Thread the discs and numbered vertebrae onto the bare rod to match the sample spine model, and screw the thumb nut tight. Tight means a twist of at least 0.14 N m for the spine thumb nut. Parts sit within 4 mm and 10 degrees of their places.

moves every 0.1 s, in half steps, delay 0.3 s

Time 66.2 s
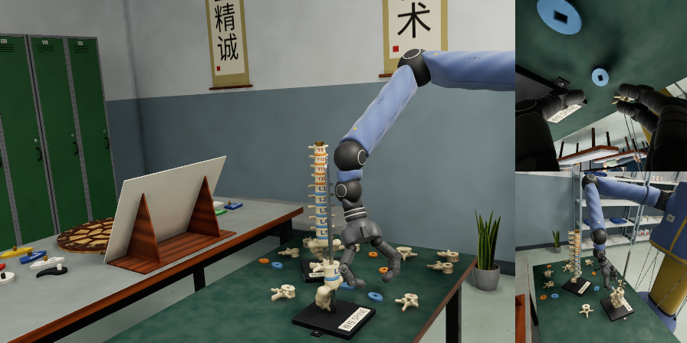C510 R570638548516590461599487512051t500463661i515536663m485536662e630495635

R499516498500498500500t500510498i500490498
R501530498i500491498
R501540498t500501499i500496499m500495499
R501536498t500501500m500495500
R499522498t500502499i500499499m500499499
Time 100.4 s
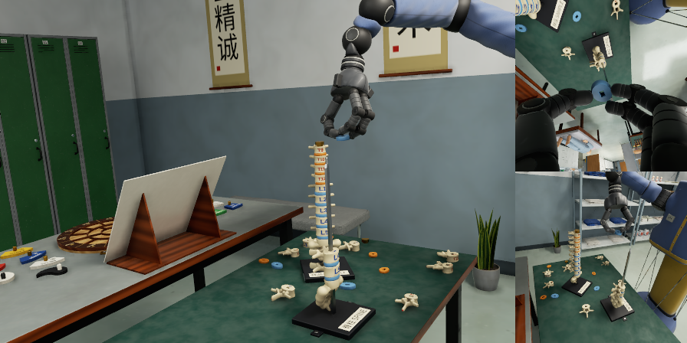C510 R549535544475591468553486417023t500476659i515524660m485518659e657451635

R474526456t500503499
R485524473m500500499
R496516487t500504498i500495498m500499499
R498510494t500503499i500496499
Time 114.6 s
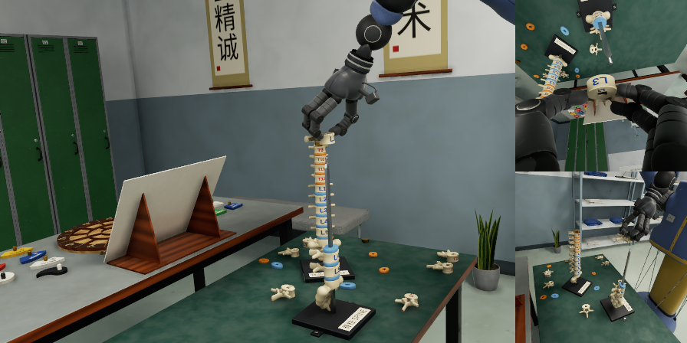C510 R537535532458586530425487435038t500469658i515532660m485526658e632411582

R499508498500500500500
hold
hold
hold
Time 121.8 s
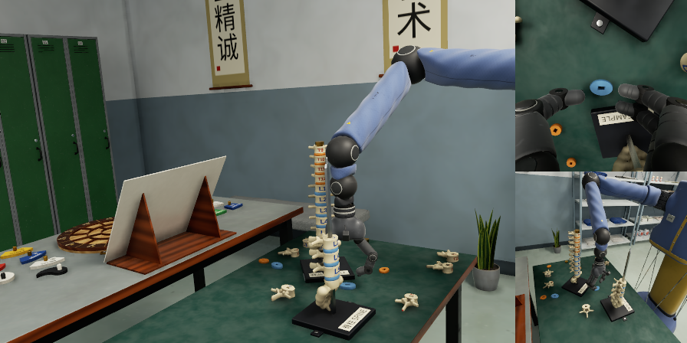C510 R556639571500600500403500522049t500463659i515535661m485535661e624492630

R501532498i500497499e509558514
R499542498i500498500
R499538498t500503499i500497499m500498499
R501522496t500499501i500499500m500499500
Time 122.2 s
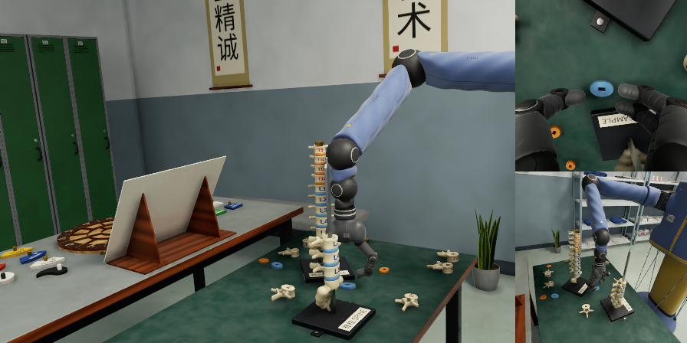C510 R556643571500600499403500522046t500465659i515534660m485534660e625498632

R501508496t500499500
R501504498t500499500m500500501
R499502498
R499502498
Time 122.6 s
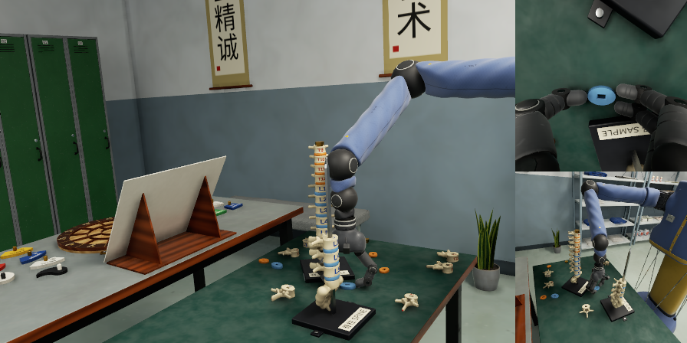C510 R556649571500600500403500522044t500466659i515532660m485532659e624504632

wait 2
Rt500506500i500496500m500495500
hold
Ri500496500
Rt500499500i500500501m500500501
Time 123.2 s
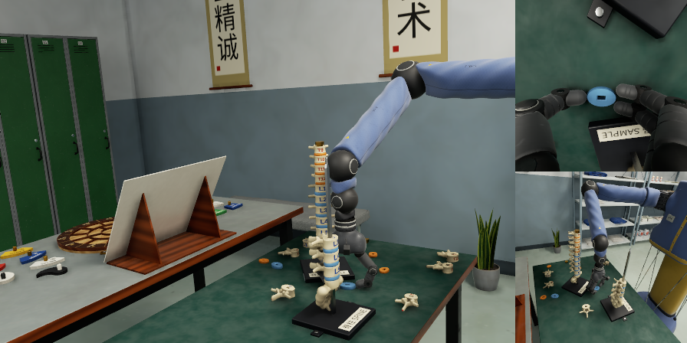C510 R556649571500600500403500522043t500466658i515532660m485532660e624504632

Rt500501499i500499500m500499500
Rt500502499
Rt500503499i500498499m500498499
Rt500503499
hold
Ri500498500m500498500
hold
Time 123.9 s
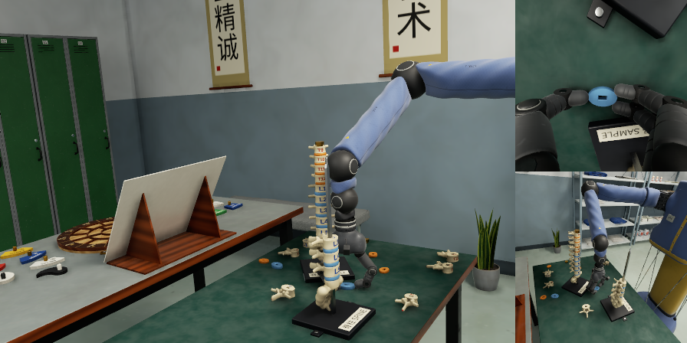C510 R556649571500600500403500522037t500469658i515529659m485529659e624504632

hold
R501498498
R501494498
R501490498
R501482498
R506472498
R513462496500502500500
R530454495500504500500e528472516
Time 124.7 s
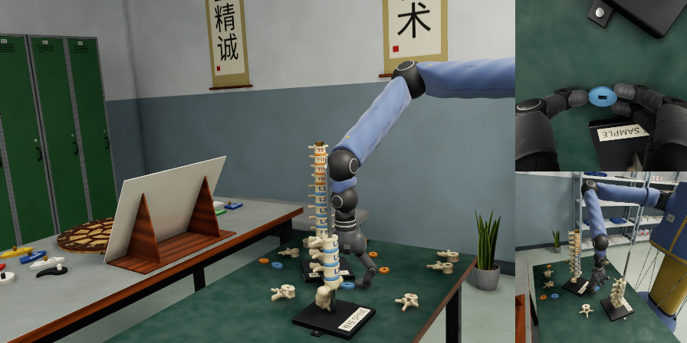C510 R556648571500600500403500522037t500469658i515529660m485529660e624503632

R548448494498506501500e543466524
R569446493498510501500e555468529
R581448492498512501500e565472534
R591462491500512500500e562482531
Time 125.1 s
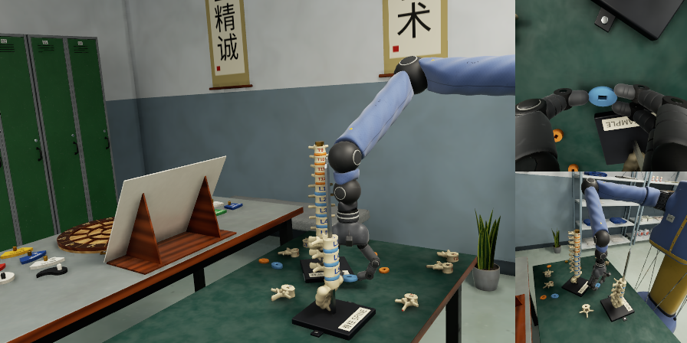C510 R560640570499600500403500524037t500469658i515529660m485529660e630497635

R597476489500512500500e561490529
R598502486499512498500e554508527
R593520484499512496500
R574534481501510496500
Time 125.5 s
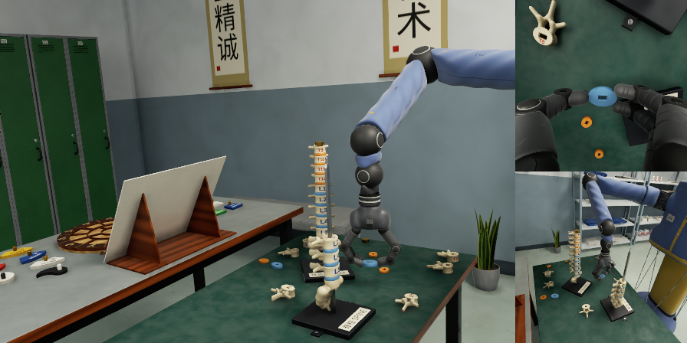C510 R577631569498600499405498532037t500469658i515529660m485529660e643492642

R552538484501506498500
R529534487502504499500
R516528491
R507514496499502498500
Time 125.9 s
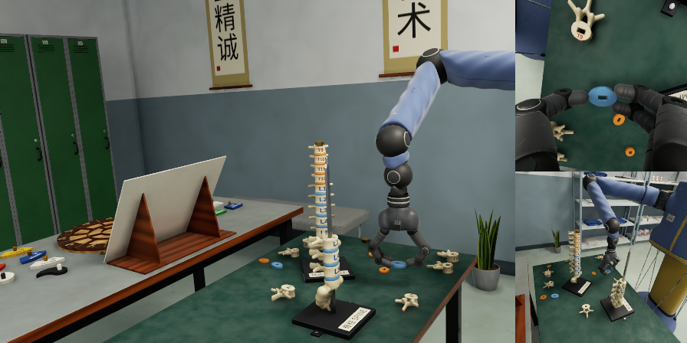C510 R595636566499600499408499539037t500469658i515529660m485529660e649498645

hold
R499498498500500500500
hold
hold
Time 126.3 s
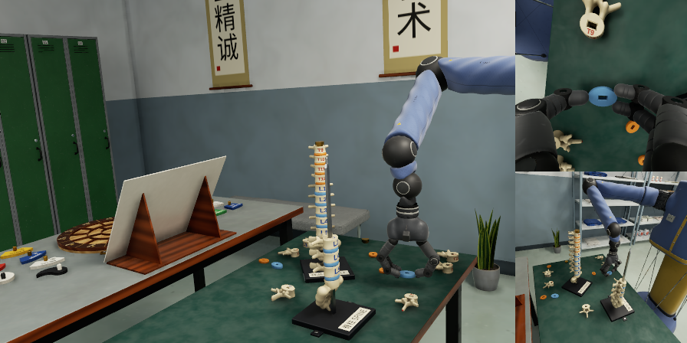C510 R598641566499600499409500541037t500469658i515529660m485529660e649501645

R501518498
R501534498e503544503
R501534498e511552507
R500520500e516544510
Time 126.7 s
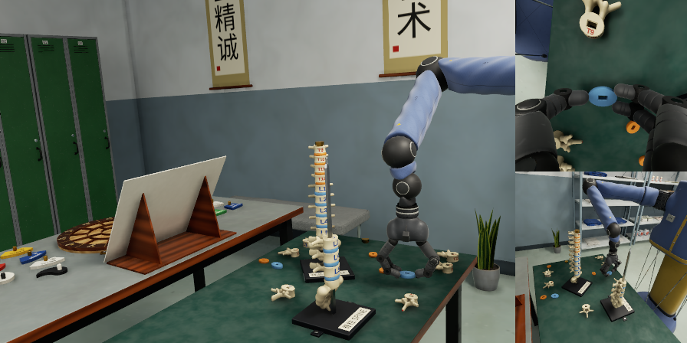C510 R598642565499600499409500541037t500469658i515529660m485529660e648503645

R501510498e512528507
R501506496
R499500498
hold
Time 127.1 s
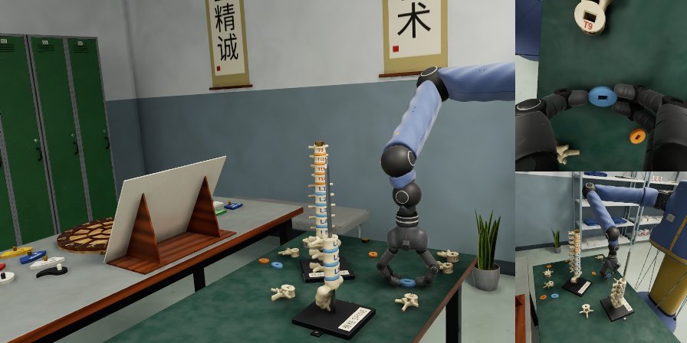C510 R598648565500600499409500541037t500469658i515529660m485529660e650511646

hold
R499498498500498500500
hold
hold
R501498498t500502500
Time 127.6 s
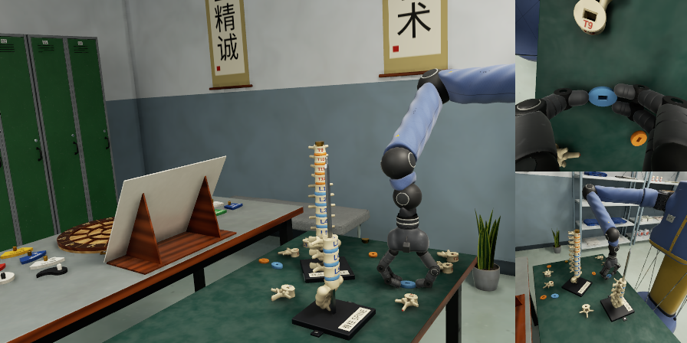C510 R598649565499600499409500541037t500469658i515529660m485529660e650511646

R501500498t500501500i500499500m500499500
R501498498t500499500i500501500m500501500
R499496498t500498500i500502500m500502500
R499490498t500497500i500503500m500503500
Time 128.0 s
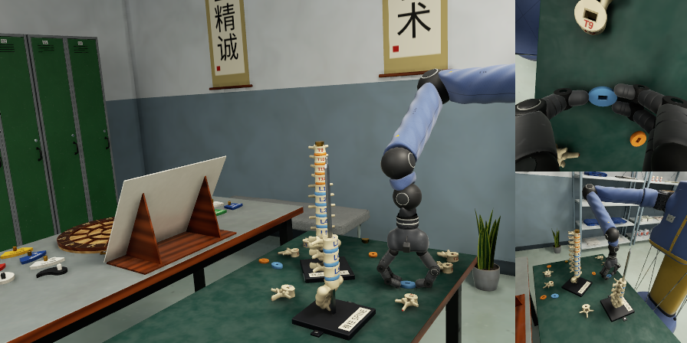C510 R598649565499600499408500540037t500469658i515529660m485529660e650512646

R499482498
R501470498m500502500
R501460498502496501500i500501500
R505452494502488501500
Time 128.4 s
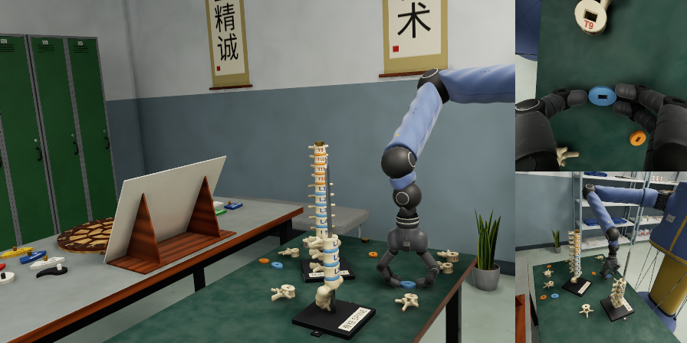C510 R598647565499600499408500540042t500467658i515531660m485531660e650511646

R509448489502478501500e504462499
R510444486503468503500e509454501
R512442484503464503500
R510440486503464503500
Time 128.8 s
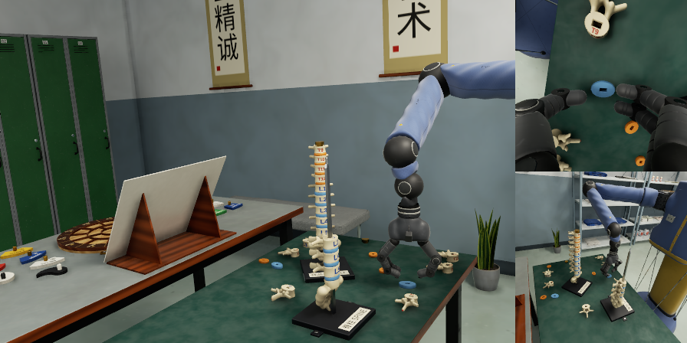C510 R599638565498600500405498532044t500466658i515532660m485532660e651504647

R507442489503462503500
R499446496503462503500
R492450500504464505500e521462502
R483456507506464506500e522466504
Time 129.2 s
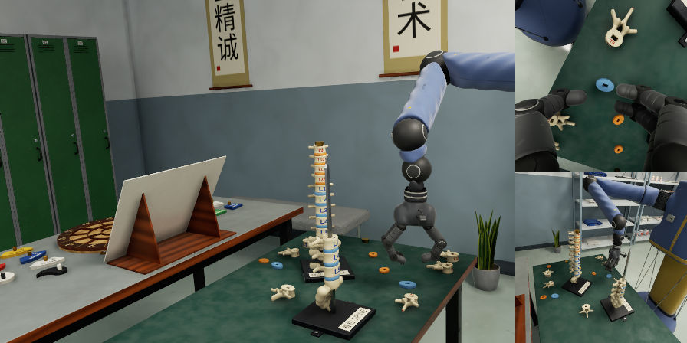C510 R601626563494600501400494506044t500466659i515532660m485532660e653495646

R476464516509464508500e523476506
R469480522509466510500e523490508
R468496525512466511500e517502507
R474516523514468512500e508518506
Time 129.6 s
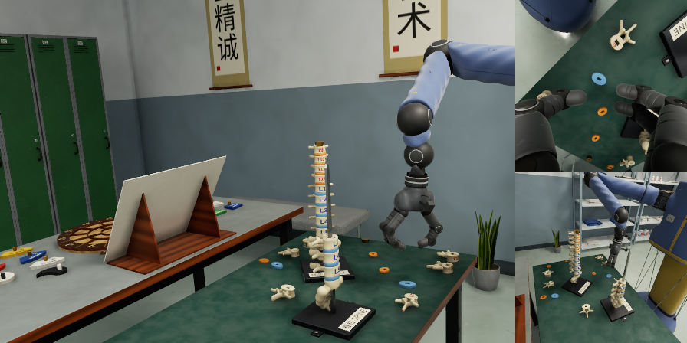C510 R598618565489599503403490479044t500466659i515532660m485532660e656487646

R482530516516468512500
R492540507517468514500
R504544499519468513500
R513548494519470513500
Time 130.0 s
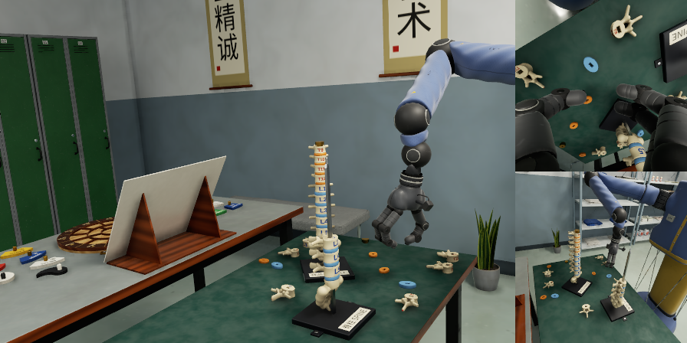C510 R592620570479598508412485456044t500466659i515532660m485533660e657490647

R517548488519470513500
R521544485516474512500e508554506
R521536485513478509500
R517528486510484505500
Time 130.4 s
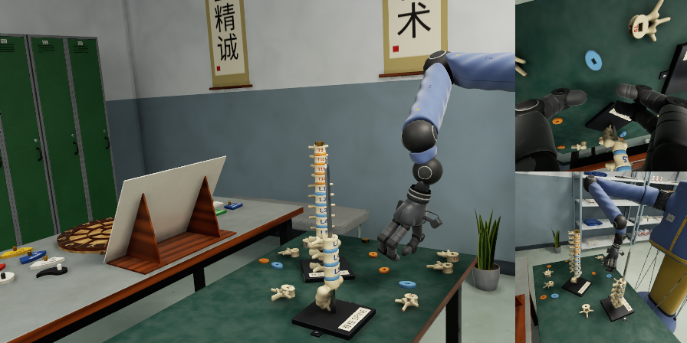C510 R593630570468594514425485435044t500466659i515532660m485533660e655500648

R514520490506488505500
R508510493503492503500
R505506496
R503502495
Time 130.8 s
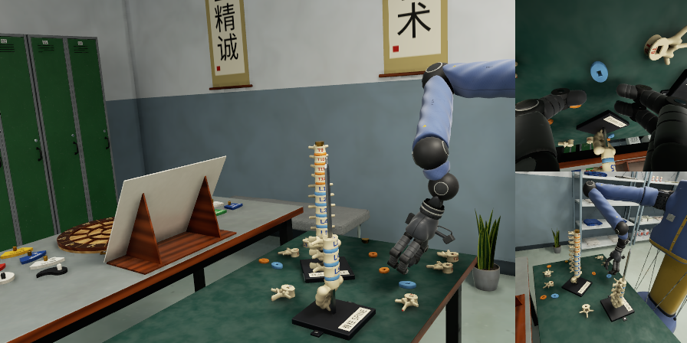C510 R596637568462591516435486425044t500466659i515532660m485533660e655508649

hold
hold
hold
R499504496500498500500t500506500i500495500m500495500
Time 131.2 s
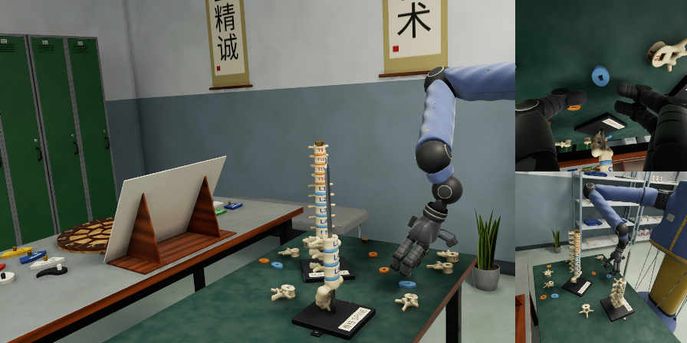C510 R597638567461591516437486424044t500466659i515532660m485533660e656510649

R499514496
R499532496502498499500t500506500i500495500m500495500
R501542496t500500499i500499500m500499500
R501536496500498500500t500501499i500498499m500498499e521538506
R501520498t500498500i500499500m500499500e523522506
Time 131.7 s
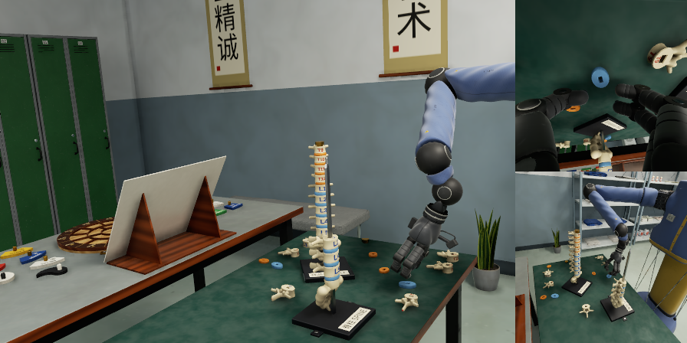C510 R596640567461591516437486423035t500471658i515528660m485529660e657513649

R501510498t500501500i500498500m500498500
R499504496t500501501i500499501
R499502496t500502500i500499500
R499502498t500503499i500498499m500498499
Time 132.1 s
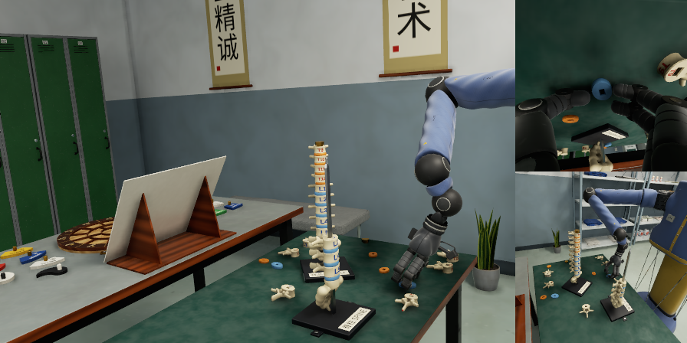C510 R597647567461591516438487423033t500471658i515527660m485527660e658519649

Rt500500501i500501500m500500501
Ri500501501
R501500498i500501502m500501500
Ri500501502
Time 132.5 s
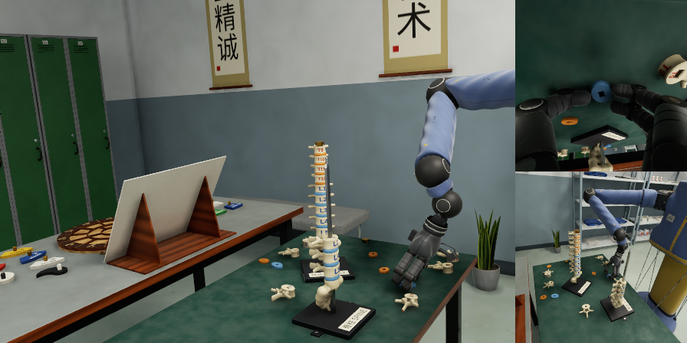C510 R596648567461591515438487423029t500474658i515525659m485525659e658519650

Rt500503501i500498502m500495500
Rt500504500i500496501
Rt500504500
Rt500498500i500501501m500495500
Rt500499499i500500501m500499499
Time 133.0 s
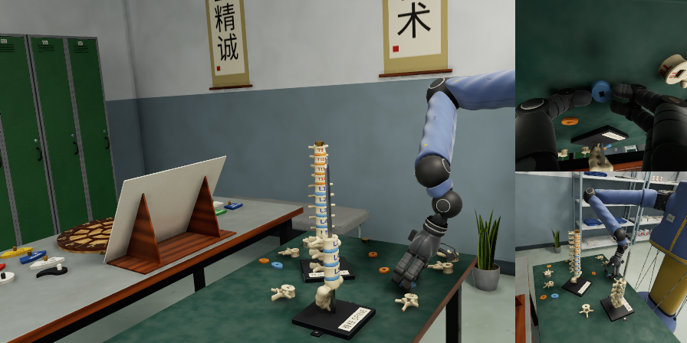C510 R596647567461591515438486423026t500476659i515525659m485523660e658519650

Rt500501499i500498500m500499499
Rt500503499m500499499
hold
Ri500497500
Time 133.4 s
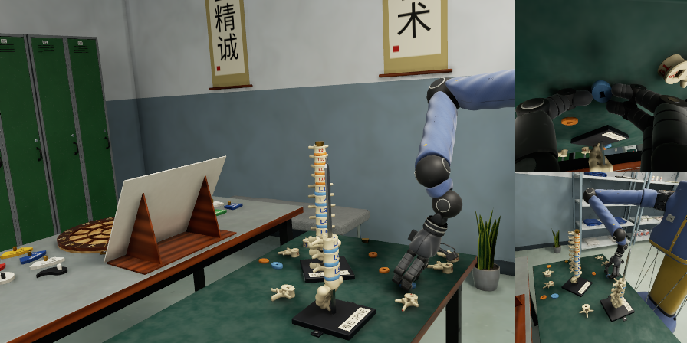C510 R596648567461591515438486423025t500475658i515525659m485520660e659519650

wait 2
R501498498
R501494498
R499488498
R499480498
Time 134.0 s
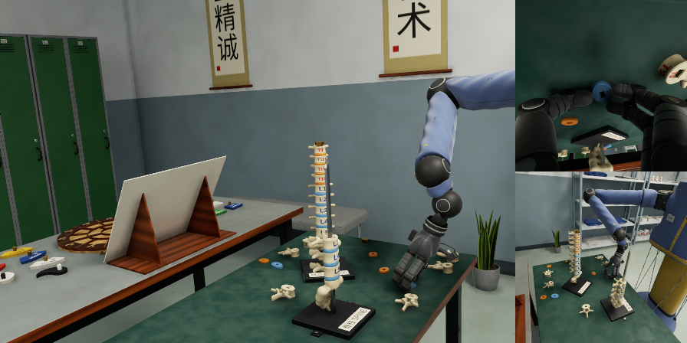C510 R596648567461591515438486423023t500476658i515525659m485519659e659519650

R495470497502496499500
R488458495502494499500
R474442491499488498500e503448503
R464428490499484496500t500501500e506434500
